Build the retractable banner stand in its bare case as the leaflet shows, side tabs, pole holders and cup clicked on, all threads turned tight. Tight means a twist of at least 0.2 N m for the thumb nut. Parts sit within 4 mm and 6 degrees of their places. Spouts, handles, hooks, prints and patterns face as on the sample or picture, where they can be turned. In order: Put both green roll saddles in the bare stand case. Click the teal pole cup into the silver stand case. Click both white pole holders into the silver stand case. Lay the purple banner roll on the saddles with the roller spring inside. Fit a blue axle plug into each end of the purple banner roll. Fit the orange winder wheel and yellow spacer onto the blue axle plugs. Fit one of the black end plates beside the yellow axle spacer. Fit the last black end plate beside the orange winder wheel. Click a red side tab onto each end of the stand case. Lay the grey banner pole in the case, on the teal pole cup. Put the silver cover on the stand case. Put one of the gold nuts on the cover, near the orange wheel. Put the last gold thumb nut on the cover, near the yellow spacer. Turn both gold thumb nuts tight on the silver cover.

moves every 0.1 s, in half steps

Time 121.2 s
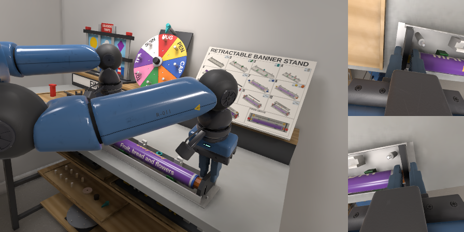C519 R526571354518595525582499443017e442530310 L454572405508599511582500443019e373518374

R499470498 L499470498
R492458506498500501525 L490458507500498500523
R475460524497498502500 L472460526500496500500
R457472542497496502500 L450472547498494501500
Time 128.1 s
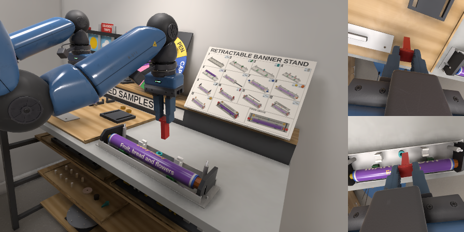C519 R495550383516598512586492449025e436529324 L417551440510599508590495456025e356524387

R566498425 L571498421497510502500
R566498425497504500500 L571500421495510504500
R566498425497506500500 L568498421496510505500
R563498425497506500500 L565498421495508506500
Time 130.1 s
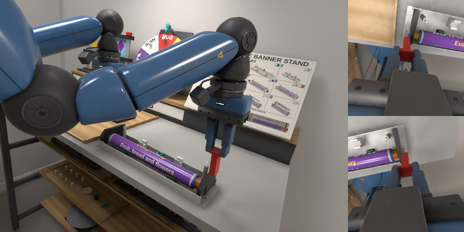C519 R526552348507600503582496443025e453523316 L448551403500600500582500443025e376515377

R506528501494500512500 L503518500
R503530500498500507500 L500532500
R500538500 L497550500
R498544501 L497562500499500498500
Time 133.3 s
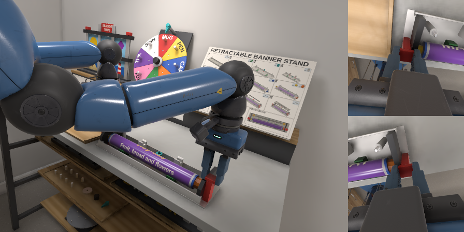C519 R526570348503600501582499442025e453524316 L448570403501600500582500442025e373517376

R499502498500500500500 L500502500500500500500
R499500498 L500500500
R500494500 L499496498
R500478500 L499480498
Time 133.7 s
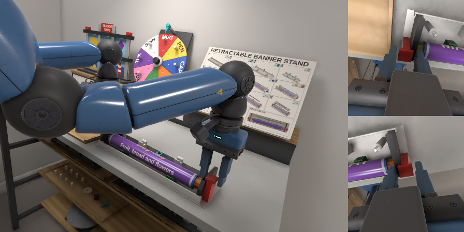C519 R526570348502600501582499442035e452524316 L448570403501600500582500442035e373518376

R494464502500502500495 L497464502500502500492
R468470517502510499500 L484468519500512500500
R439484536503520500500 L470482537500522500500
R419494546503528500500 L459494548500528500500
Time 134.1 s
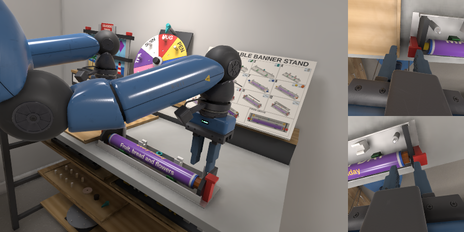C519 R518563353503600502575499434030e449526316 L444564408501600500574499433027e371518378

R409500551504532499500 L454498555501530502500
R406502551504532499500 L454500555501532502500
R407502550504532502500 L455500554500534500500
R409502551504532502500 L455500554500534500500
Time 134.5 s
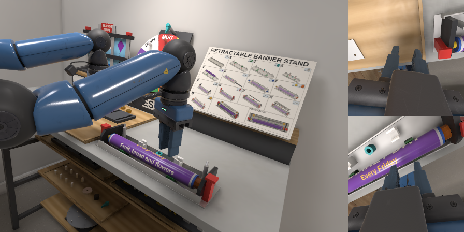C519 R497564365505600504556501417030e436531317 L434563421501600500555500417027e366520382

R409500551504534502500 L455500554501534502500
R409500551504534502500 L455500556501532502500
R409500551504532502500 L455500556500532500500
R409500551505532504500 L454500555500534500500
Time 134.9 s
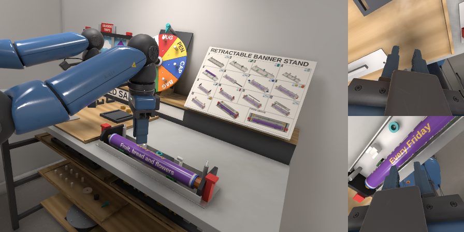C519 R477564377505600506534503406030e426534317 L424564433501600500532500405027e361521387

R407500550505532504500 L454500555500534500500
R407500550504532502500 L454498555501532502500
R409502551502532503500 L457498555501532502500
R409500551504534505500 L457500555500534500500
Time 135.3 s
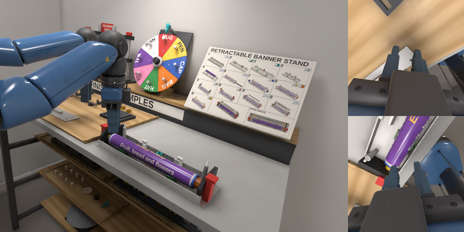C519 R456564388505600507509506401030e420535318 L414563446500600500507500400027e357521392

R409500551504534505500 L457500555500534500500
R407500550502532506500 L454500555501534502500
R406500548502532506500 L454500555501532502500
R406500548499532506500 L454500555500532500500
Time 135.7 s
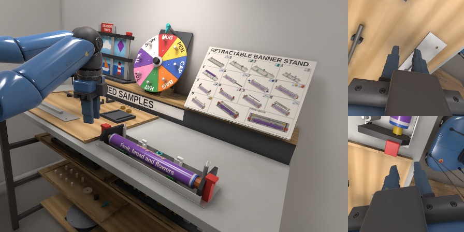C519 R436564400504600507484507402030e415534323 L404564459500600500482500402027e354520398

R406500548496532505500 L455498556502534499500
R406500548496534505500 L455498556500534500500
R408498547496534505500 L455500554500532500500
R412498543496532505500 L459500551501530502500
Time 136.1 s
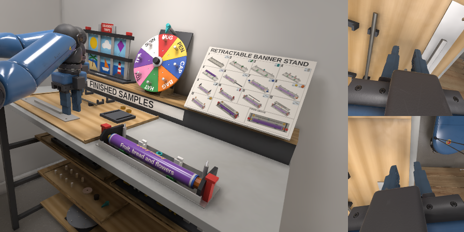C519 R415564411502600503459503409030e410531332 L395563471500600500458500409027e351517405

R419498539495528504500 L460500547501528502500
R437498530497522502500 L469498536500522500500
R459498518498514501500 L480498523502516499500
R480500507500506503500 L491498512
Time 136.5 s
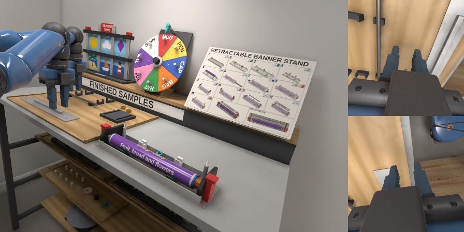C519 R403564417501600500447500415030e406527340 L389563479500600500444500417027e349514410

hold
hold
R502498499500500500500
hold
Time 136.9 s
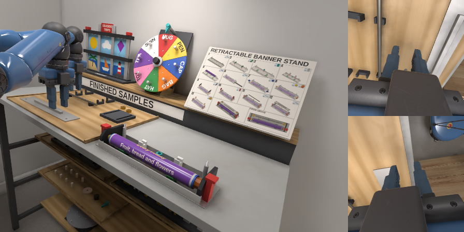C519 R403564417500600500446500416030e406527340 L389563479500600500444500417027e349514410

hold
B502503501
B508508501
B515515500
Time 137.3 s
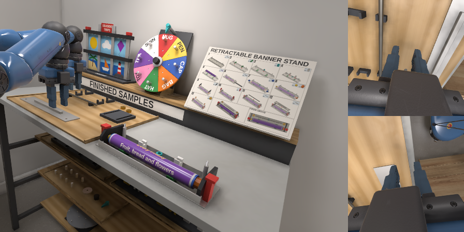C519 R402563419500600501447500415030e405527342 L388562481500600501445501417027e348514412

B521521500
B524524501
B525524501
B521521501
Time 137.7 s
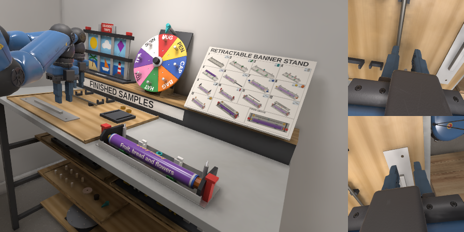C519 R399564436500600500447500415030e402527356 L385564497500600500445500417027e345514425

B514514501
B506506500
hold
hold
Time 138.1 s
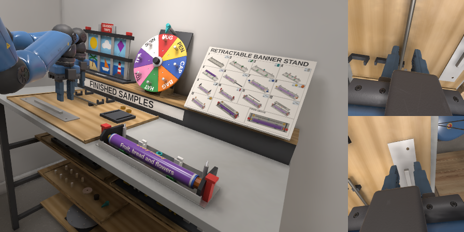C519 R398563438500600500447500415030e401527362 L384563500500600500445500417027e344514431

R501498494
hold
hold
hold
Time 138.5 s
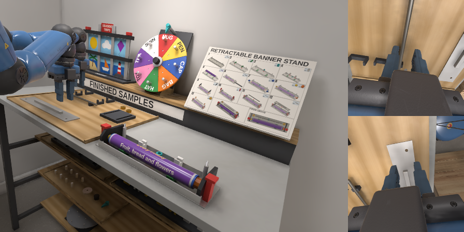C519 R398564438500600500447500415030e401527361 L384563500500600500445500417027e344514431

hold
hold
hold
L505518496
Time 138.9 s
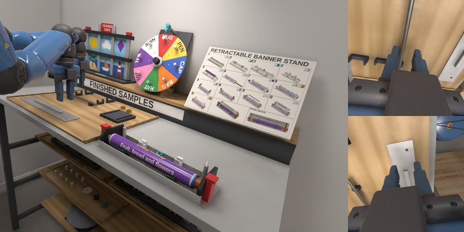C519 R398563438500600500447500415030e401527362 L384563500500600500445500417027e344514431

L510542500
L508560501
L507562502500500500494
L503548500
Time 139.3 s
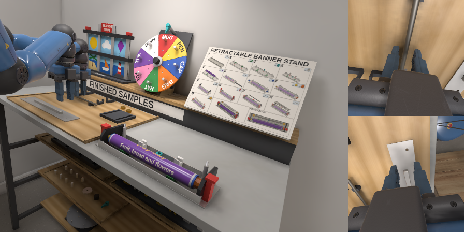C519 R398564438500600500447500415030e401527361 L386576500500600500445500417027e345514431

L502528499
L499514498
hold
hold
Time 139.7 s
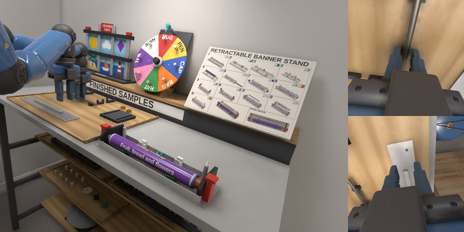C519 R398563438500600500447500415030e401527361 L386579500500600500445500417021e345514431

L500498500500500500479
hold
hold
hold
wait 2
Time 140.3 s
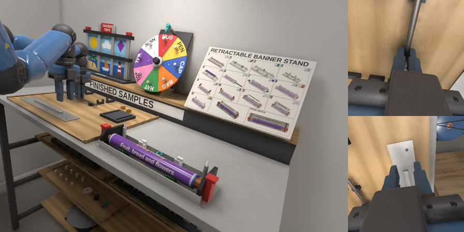C519 R398564438500600500447500415030e401527361 L386579500500600500445500417009e345514431

hold
L500482500
L500462500
L499444498
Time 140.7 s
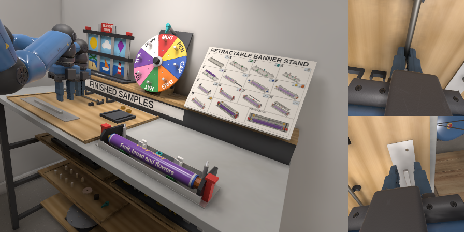C519 R398564438500600500447500415030e401527361 L386574500500600500445500417009e345514431

R494498502 L492436503
R475498516 L467444520
R454498532 L442460536
R440498543 L426480548
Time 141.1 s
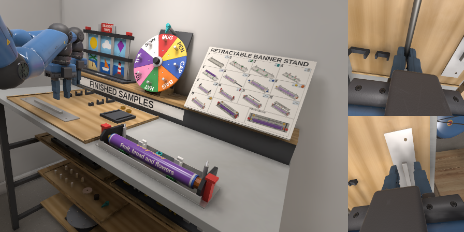C519 R391563443500600500447500415030e399525365 L377563505500600500445500417009e342513433

R432500546 L420494553
R432500546 L417500553
R435498544 L419498551
R442498539 L425498547
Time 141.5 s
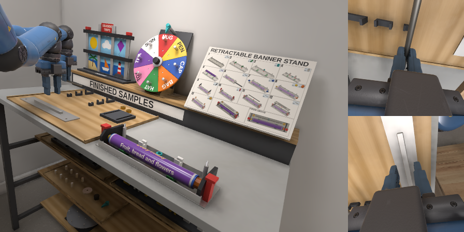C519 R377563454500600500447500415030e393517375 L359563518500600500445500417009e335509441

R449498536 L436498541
R460498527 L450498530
R472498519 L466498521
R486498508 L483498510
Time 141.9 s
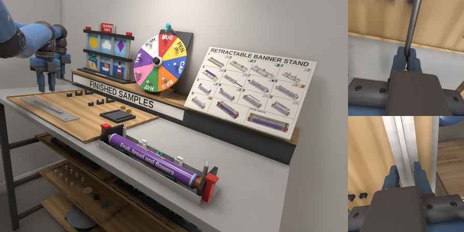C519 R369563459500600500447500415030e388510381 L349563524500600500445500417009e331505446

hold
hold
R502500499
hold
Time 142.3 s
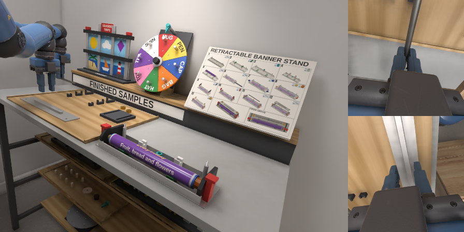C519 R369563459500600500447500415030e388510382 L349563524500600500445500417009e330505446

hold
L500500500
hold
R502498499
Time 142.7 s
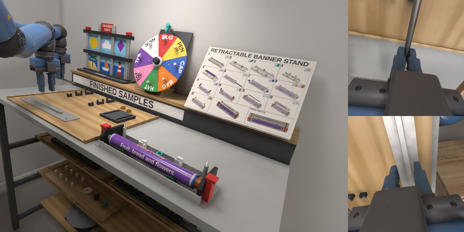C519 R369563459500600500447500415030e388510382 L349563524500600500445500417009e330504446

hold
hold
hold
hold
R500514500
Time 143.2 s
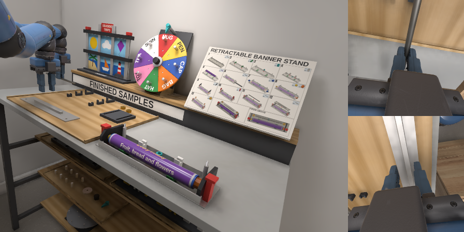C519 R369563459500600500447500415030e388510382 L349563524500600500445500417009e330504446

R500532500
R500548500
R500556500
R500554500
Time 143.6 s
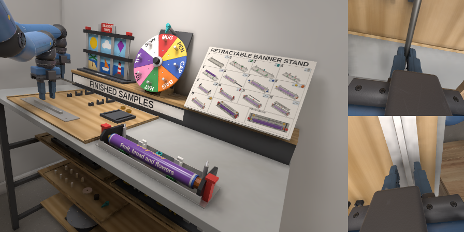C519 R369573459500600500447500415030e388510382 L349563524500600500445500417009e330504446

R500544500500502500493
R499530498
R499520498
R500510500
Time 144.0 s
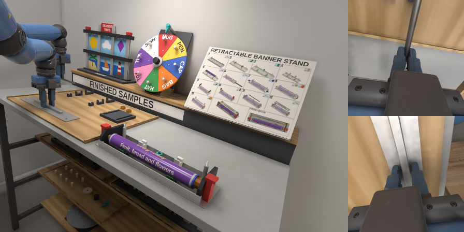C519 R369580459500600500446500416023e387509383 L349563524500600500445500417009e330504446

hold
hold
R499498498501500502477
hold
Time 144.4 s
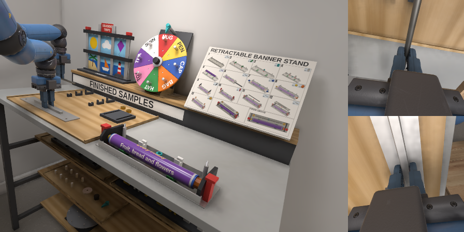C519 R369581459500600500446500416014e388509383 L349563524500600500445500417009e330504446

R500500500500500500500
hold
hold
hold
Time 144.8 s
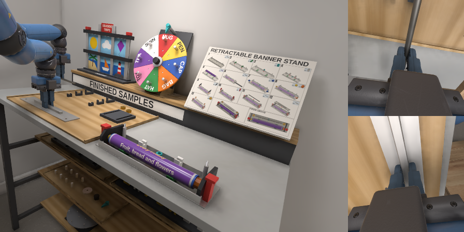C519 R369581459500600500446500416013e387509383 L349563524500600500445500417009e330504446

R500480500
R500458500
R500434500
R502420496500498500500 L502498496
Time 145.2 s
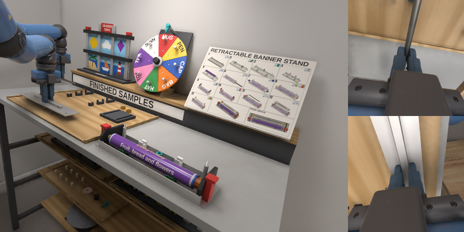C519 R369573460500600500446500416013e388510382 L349563524500600500445500417009e330504446

R509428488499486498500 L513496488497500500500
R519450478499474498500 L529496478
R525474476500468497500 L537496472497500500500
R526490475500464497500 L540496470497500500500
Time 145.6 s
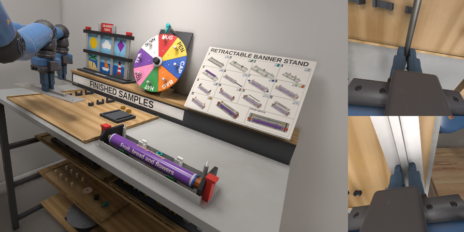C519 R372562456501600500461501408013e389514378 L354563520500600498445499417009e333506444

R527496472499464496500 L540496473496500498500
R525496474502464496500 L538496471
R524496475502464496500 L538496471497502500500
R522494473500466497500 L537496470496502501500
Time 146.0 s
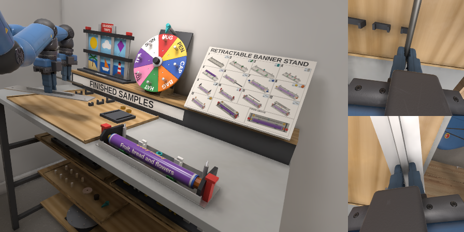C519 R378561450504600502489502401013e392519372 L363562514501600496444497417009e336509441

R524494475500466497500 L538496471494500499500
R524494475502464496500 L540496473
R524494475502464496500 L540496473497500500500
R522492476503464498500 L540496470
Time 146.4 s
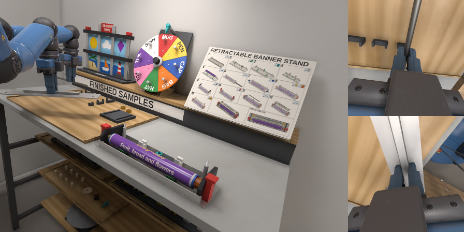C519 R383560445505600504517503401013e394524366 L372561508501600493444495417009e340509438

R519490476505464496500 L540494470497500500500
R521490474504466495500 L538494471
R521490474504466495500 L538494474498500501500
R519490476505466496500 L540496473497502502500
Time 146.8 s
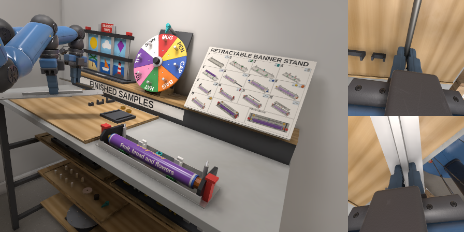C519 R388558439506599509543505410013e396528360 L381560501500600491444493417009e344510436

R518490477505464496500 L541496472
R518488477504464495500 L540494470498500501500
R519488476504466495500 L538494471
R519488476505466496500 L538496471498500501500
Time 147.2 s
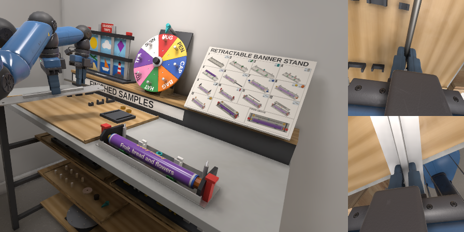C519 R392556434507599514567506426013e398531353 L389560495499600490444491418009e348511433

R519488476505466494500 L540496470
R518488477505468494500 L537494472498500501500
R509492486502480496500 L524496482
hold
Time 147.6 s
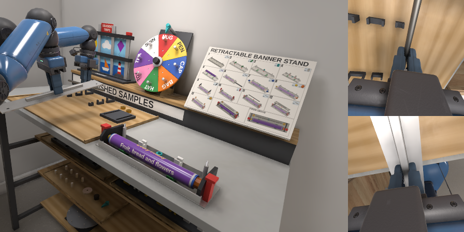C519 R395554429506598519582506442013e400533348 L397559489498599489444490418009e352510431

R498498501
hold
R500498497500498500500 L502498499
R509494488503484498500 L516498485
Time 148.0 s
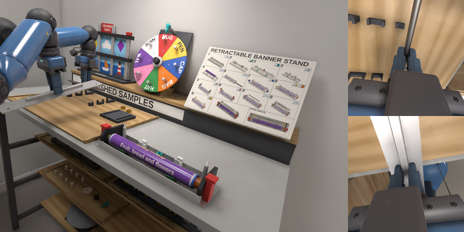C519 R395555429507598518582505443013e400533348 L397559489498599489444490418009e352510431

R518490477505472496500 L534496472
R521488472505466494500 L542496466500500503500
R523488470504464492500 L544494465
R522490473503466490500 L542496466
